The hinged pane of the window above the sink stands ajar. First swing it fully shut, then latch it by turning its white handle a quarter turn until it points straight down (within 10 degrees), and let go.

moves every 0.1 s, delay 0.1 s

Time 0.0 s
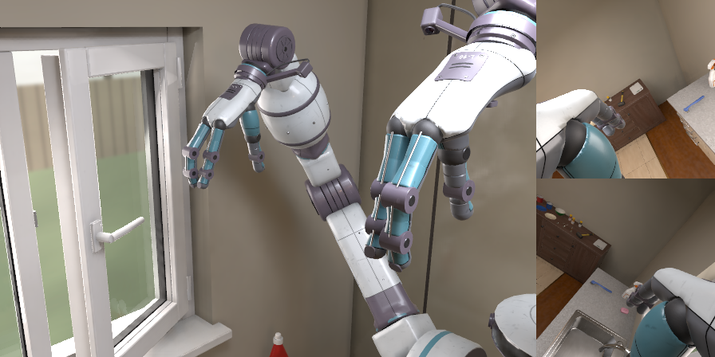C516 R486558486500600500428500430119t521486652i530630654m506630655e542593561 L539539367500600500571500570119t521514652i530370654m506370654e631569363

hold
Rt509505502i500504498m500501500
Rt546532501i502518492m500511498
Rt571569484i504529484m500528494
Rt561599459i506535476m500542485
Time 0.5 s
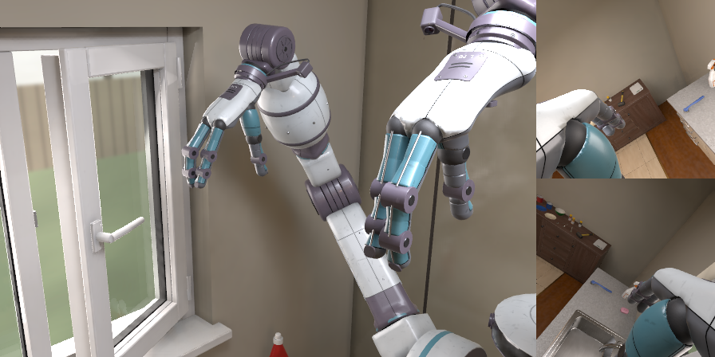C516 R486558486499600500428499430115t553504655i531642649m506638654e542593561 L539539367500600500571500570119t521514652i530370654m506370654e631569363

Rt513605443i506531473m501543475
R500500500t478576455i504520481m501524483
Rm500512489
Ri501504495m500506495
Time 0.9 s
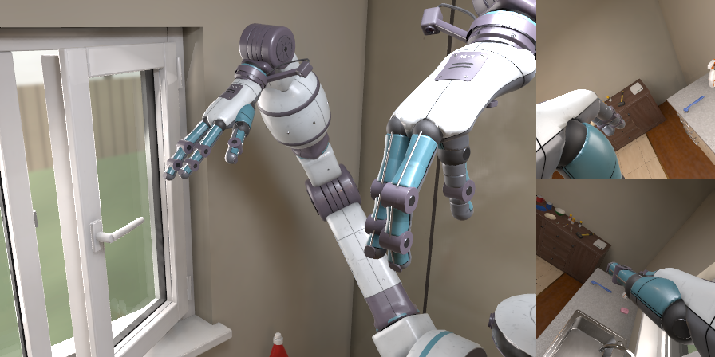C516 R486558486500600500428500430037t584621595i537674624m506684631e543593561 L539539367500600500571500570119t521514652i530370654m506370654e631569363

Rt493504498m500505496
R499505503499502501500t500501499m500503497
R498512508497506503500t500500499i500503496
R497521516496510505500t499500500
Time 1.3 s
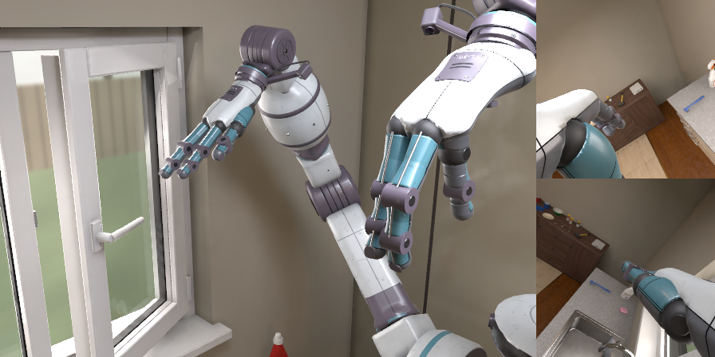C516 R485559487499600499427498432034t575628591i538675623m506690626e543594562 L539539367500600500571500570119t521514652i530370654m506370654e631569363

R495528523494513507500
R493533526494515509500t493503501
R492534525494515510500t497501500
R491534523495515510500t500500501
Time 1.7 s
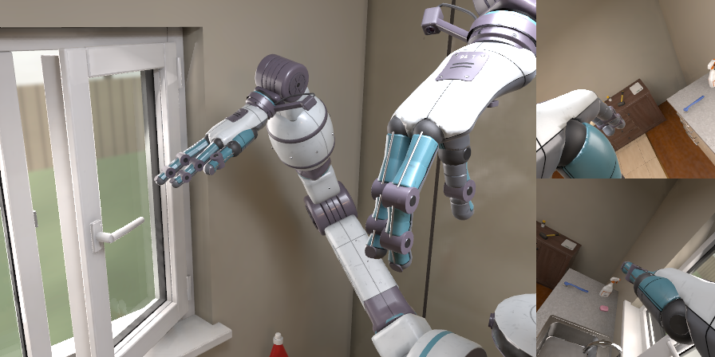C516 R482572496487599492416485448033t571629592i537674624m506690625e543608575 L540539367500600500571500570119t521514652i530370654m506370654e631569363

R491534522496516510500t502499500
R490533521497516510500
R488533522497515510500
R486532522498515510500e489546513
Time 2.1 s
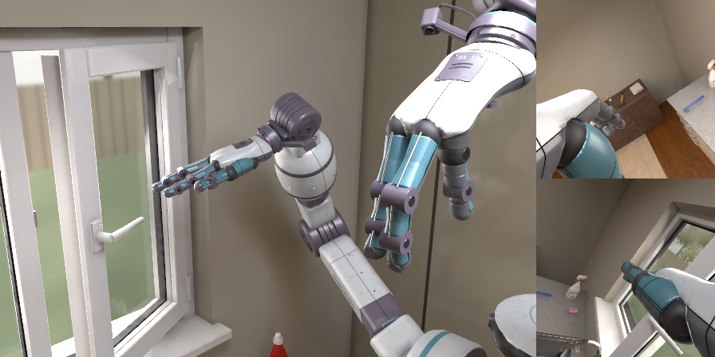C516 R477586505470595490410468470034t572628592i537674624m506690625e541629586 L539539367500600500571500570119t521514652i530370654m506370654e631569363

R485531522499515510500e496540512
R484530521500515510500e512530515
R483530520500515510500e521526516
R482531521501516510500e522524515
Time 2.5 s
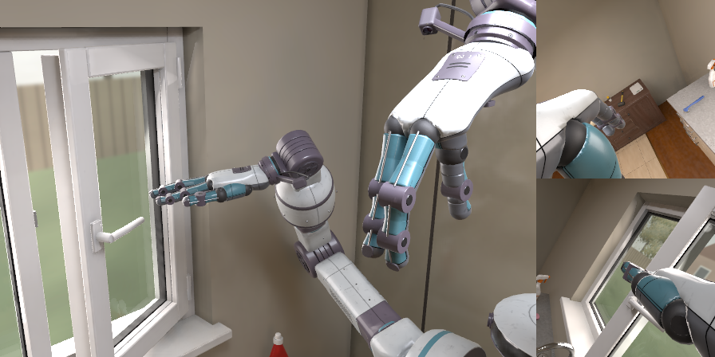C516 R470599514455589494412454491034t573628592i537674624m506690625e539647592 L539539367500600500571500570119t521514652i530370654m506370654e631569363

R479531521501516511500e522521513
R475529520502516511500e523515512
R472530520502517511500
R471528519503516510500
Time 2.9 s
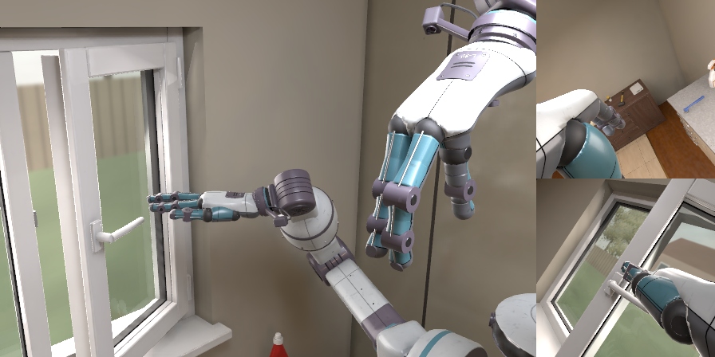C516 R460611523441581507420441510034t573628592i537674624m506690625e548656597 L540539367500600500571500570119t521514652i530370654m506370654e631568363

R472524517503514509500
R476519514503512508500
R481515510503510506500
R487510507502507504500
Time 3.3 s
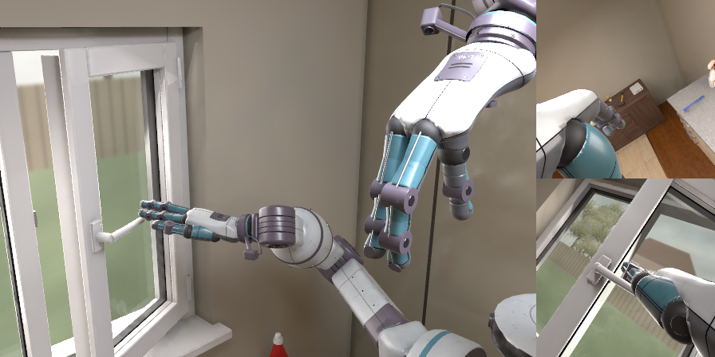C516 R449620530434572521431431523034t573628592i537674624m506690625e553657599 L539539367500600500571500570119t521514652i530370654m506370654e631569363

R493505504
hold
hold
hold
R493504503
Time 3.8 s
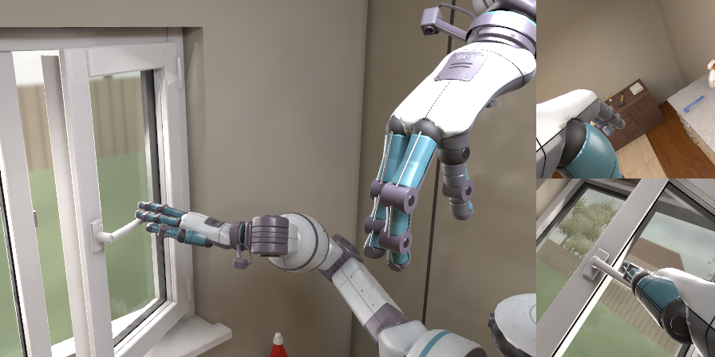C516 R446621531433570524434429525034t573628592i537674624m506690625e553656599 L539539367500600500571500570119t521514652i530370654m506370654e631569363

R486509507
R486515508
R490518506500501500500
R492515504500502499500i500501498
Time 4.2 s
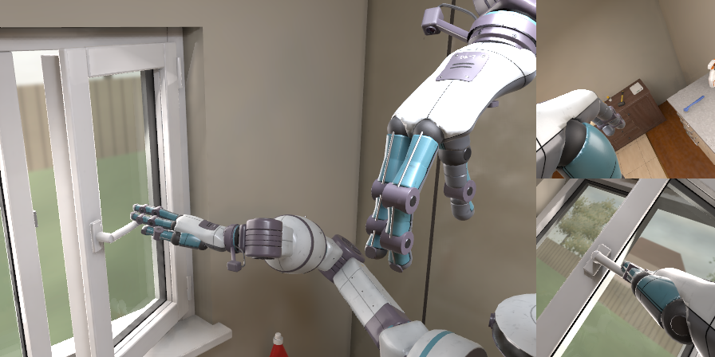C516 R442624533433570525435429525035t573628592i537677620m506690625e554657599 L539539367500600500571500570119t521514652i530370654m506370654e631569363

R489510502500503498500i499496504
R483508502499505498500i498495505m500499501
R476507503499508497500i498495505
R468507505499511496500i498494506
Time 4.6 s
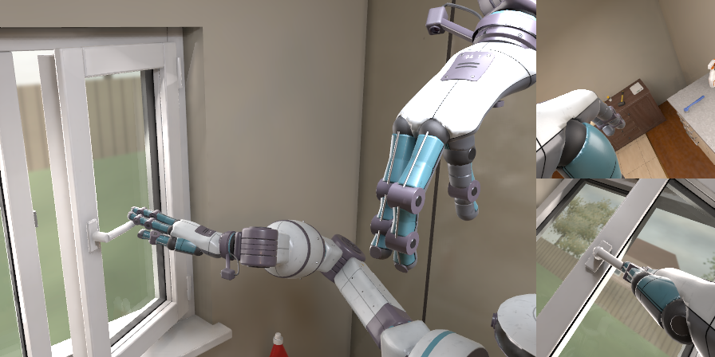C516 R439626533432568528437427526037t573628592i539681615m506690625e552656599 L541539367500600500571500570119t521514652i530370654m506370654e631569363

R463507505499513496500i498494506
R462508507499514496500i497493506
R463507509499514497500
R465506510499514497500i498494504m501499501
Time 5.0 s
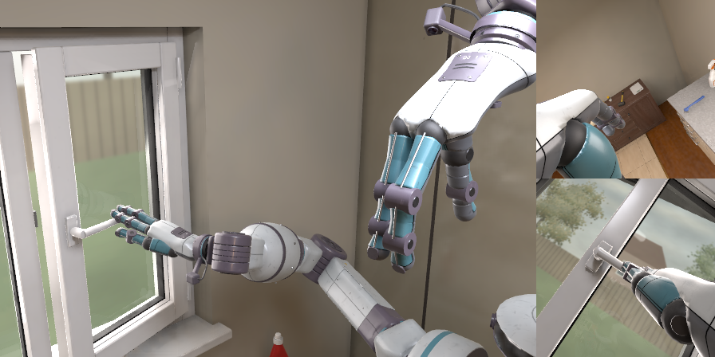C516 R427626535438568538442427536037t573628592i539681615m506690625e538653592 L540539366500600500571500570119t521514652i530370654m506370654e631569363

R468506510498513497500i498496503m501498502
R474506510498510497500i498495505
R480506509499508498500i498494507m502497504
R485506507499506498500i498493508m502497504
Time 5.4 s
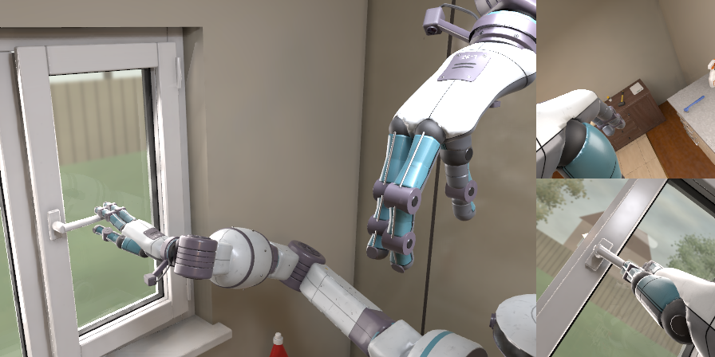C516 R415627539446569548449428546038t573628592i538681612m506691623e523655585 L540539367500600500571500570119t521514652i530370654m506370654e631569363

R489505505499504498500i497493509
R492505505i497492510m502496506
R493505505499501498500i497492511m502495506
R493505505i497492511m502495506
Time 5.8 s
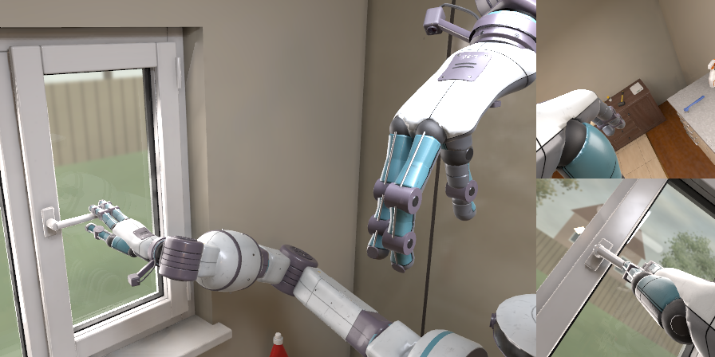C516 R411626541448569551452427549038t573628592i538680613m506692623e519656582 L540539367500600500571500570119t521514652i530370654m506370654e631569363

R493506505i497492510m502494506
R493506506i497492510m502496504
R492506507i497492510
R491506507i497491511
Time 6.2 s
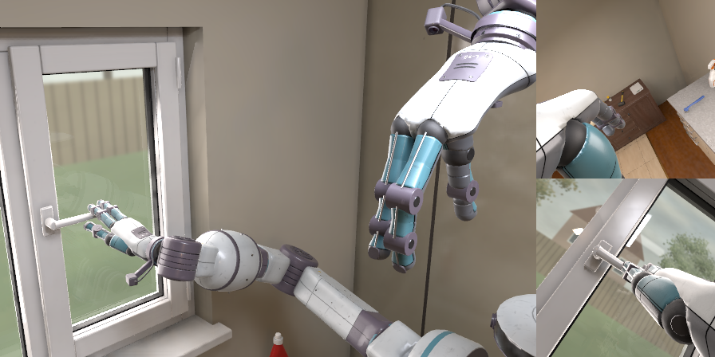C516 R410626542448567552453426548036t573628592i538679616m506689627e519656582 L540539366500600500571500570119t521514652i530370654m506370654e631569363

R491506507i498490511
Ri499490512
R494507505497501496500i500490511
R494508505m500500501
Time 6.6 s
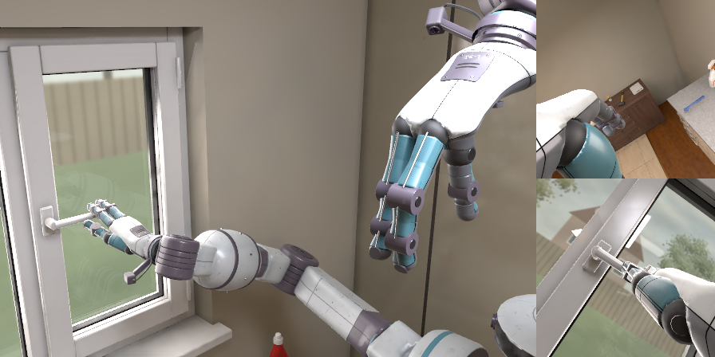C516 R409625543447567552453426548034t573628592i536678618m507687628e519656582 L540539366500600500571500570119t521514652i530370654m506370654e631569363

Ri501492509
R493510506i501491509m499501499
R491513507495500496500
R487518507494500498500i501491509m500500499
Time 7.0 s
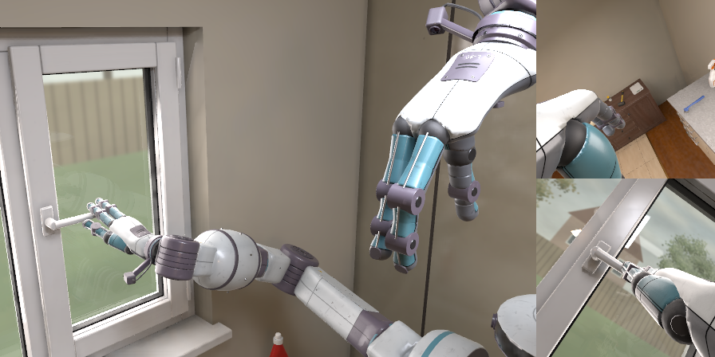C516 R409625543447566553454425548035t573628592i537678619m507689627e519656582 L540539366500600500571500570119t521514652i530370654m506370654e631569363

R483524507493501499500i500490511
R480530507492501498500m500499501
R477536504490500498500i500488514
R473541500489500498500m500497504
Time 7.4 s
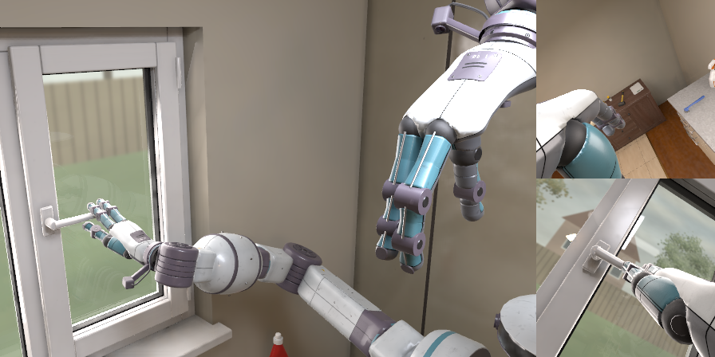C516 R407628543442564550459424550039t573628592i538683612m506692622e520656583 L542538366500600500571500570119t521514652i530370654m506370654e631569363

R470544495488500497500m501496505
R467546489488500497500m502496506
R464545483488499496500i504483520m503495506
R463542478488498495500i505482521m504494508
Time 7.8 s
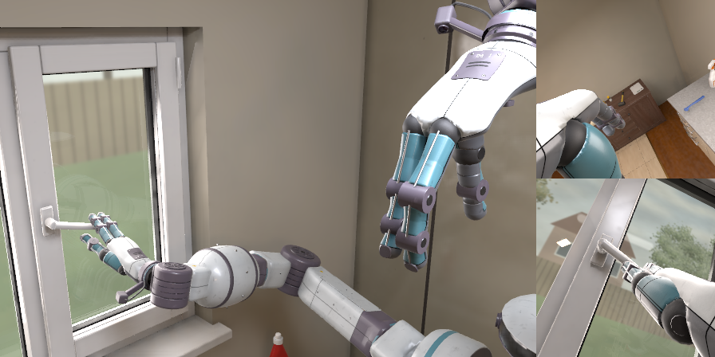C516 R402637539434561545469424557040t573628592i534685609m503693622e518658582 L543538366499600500571500570119t521514652i530370654m506370654e631569363

R463537474489497494500i505480522m505495506
R463532470491496494500i509479523m506495505
R464527470493496494500i512479523
R466522470495496493500i515475525m503499501
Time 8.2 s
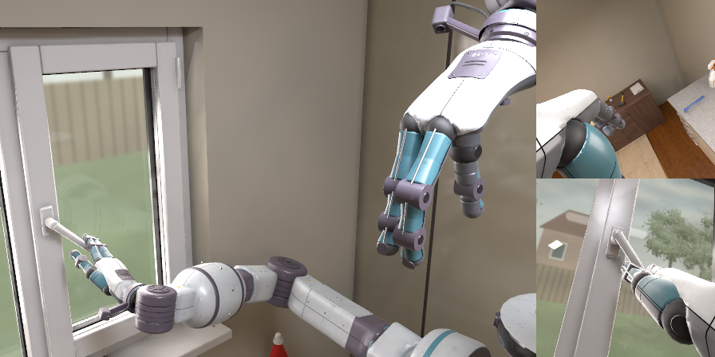C516 R394645530428559537477430567036t573628592i526682612m506687628e509664576 L542538367500600500571500570119t521514652i530370654m506370654e631569363

R469518472496495493500i518478523
R472515473498494493500i519477523m499503497
R475513477500494492500i520476522m499503496
R478511479501494491500i521476522m499503496
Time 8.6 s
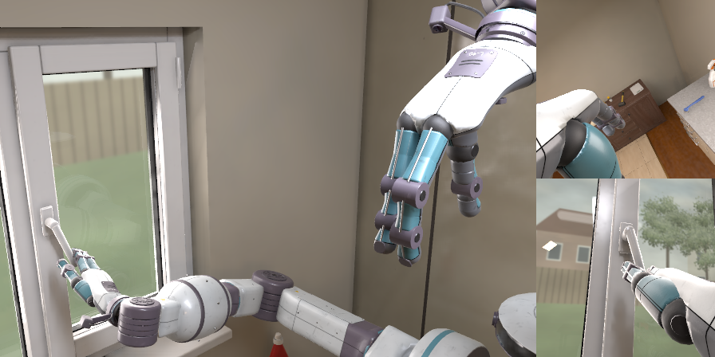C516 R387648522425558532482435574033t573628592i526677618m507686629e501670568 L542538368500600500571500570119t521514652i530370654m506370654e631569363

R480511481502494491500i522477520
R481511483503494491500i522479518
R482511484503494491500i522481516
R483511485i522481515
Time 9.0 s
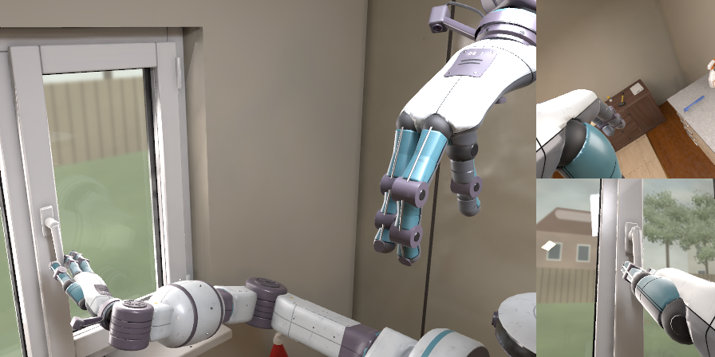C516 R384648518424558530483438577033t573628592i530673624m507689626e497673564 L542538368500600500571500570119t521514652i530370654m506370654e631569363

R484511486504494491500i520480515
hold
Ri521482514
Ri522484512
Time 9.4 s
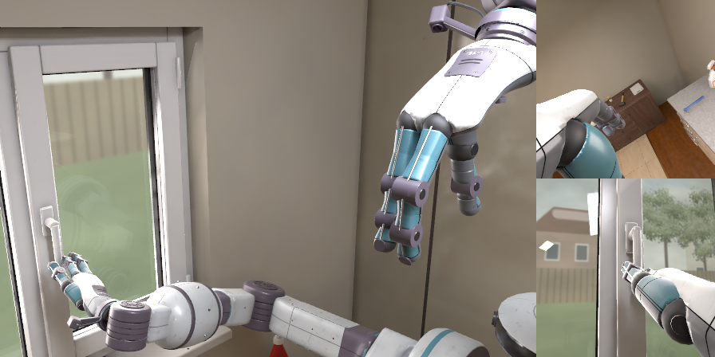C516 R383647518423557529484439578032t573628592i531672625m507689626e496673563 L542538368500600500571500570119t521514652i530370654m506370654e631569363

R486511488i523484512
R493511494506493490500i524484512
R501511500i525485511
R511509502506492491500i523485510
R521507500505491491500i518488507
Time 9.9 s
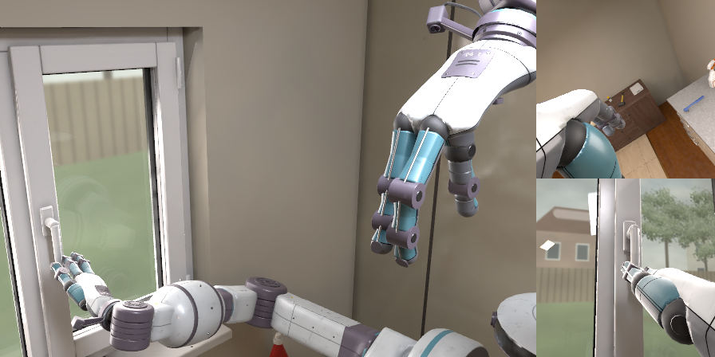C516 R385649519424558529483439577032t573628592i541672625m507689626e499671566 L541538368500600500571500570119t521514652i530370654m506370654e631569363

R531505492505490493500i515488507e527482524
R538502484504491495500i510491505
R541500478503492496500i506494504
R540499478502493497500i491508495
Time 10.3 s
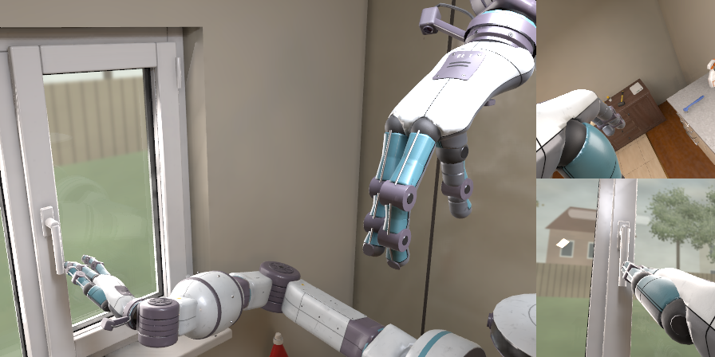C516 R397651517424560523473438573027t573628592i559661631m507689626e509664576 L539539368500600500571500570119t521514652i530370654m506370654e631569363

R536501479501494498500i484514491
R530501482501495498500i485512491
R522501487i491508492
R515501491500498498500i493504495
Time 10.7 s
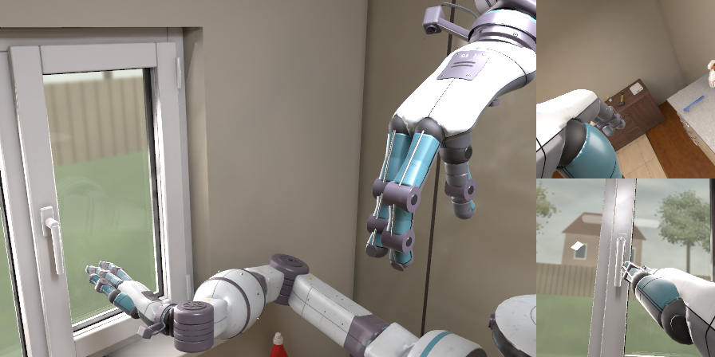C516 R412650508423561518466437570033t573628592i545673624m507689626e514661579 L540538367500600500571500570119t521514652i530370654m506370654e631569363

R507501494
Ri497501499
R500500499500500500500
hold
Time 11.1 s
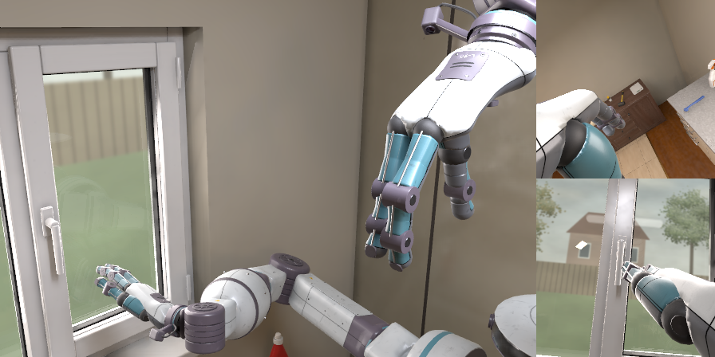C516 R416650506423562517464437569035t573628592i538677619m507689626e514661579 L540539367500600500571500570119t521514652i530370654m506370654e631569363

hold
R500501500
hold
hold
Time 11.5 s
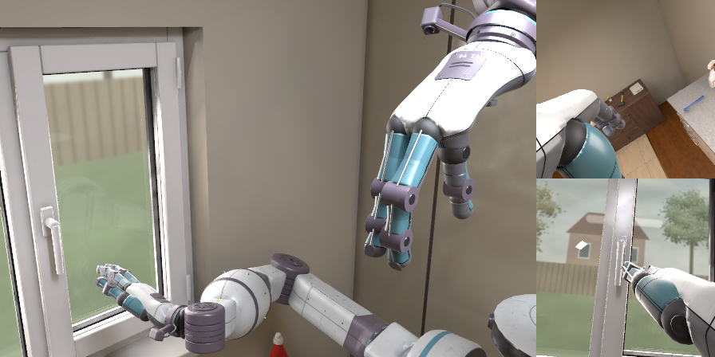C516 R416650506423562517464437569035t573628592i538677619m507689626e514661579 L539538367500600500571500570119t521514652i530370654m506370654e631569363

hold
hold
hold
hold
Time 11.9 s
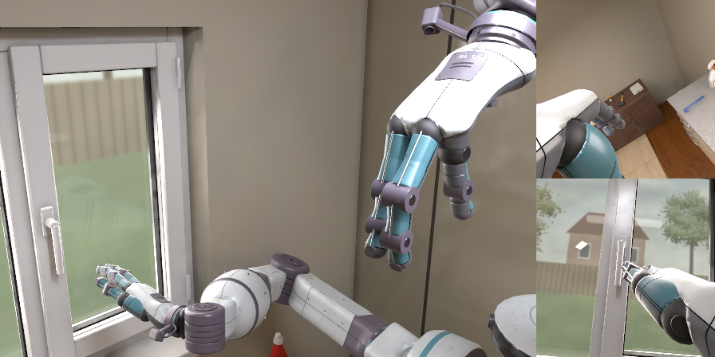C516 R416650506423562517464437569035t573628592i538677619m507689626e514661579 L539539367500600500571500570119t521514652i530370654m506370654e631569363

hold
hold
hold
hold
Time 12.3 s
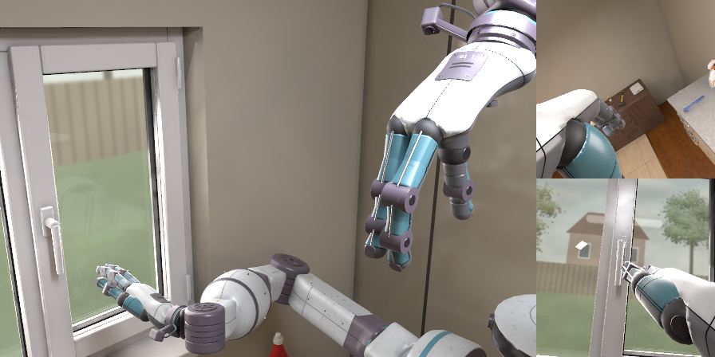C516 R416651506423562517464437569035t573628592i538677619m507689626e514661579 L539539367500600500571500570119t521514652i530370654m506370654e631569363

done
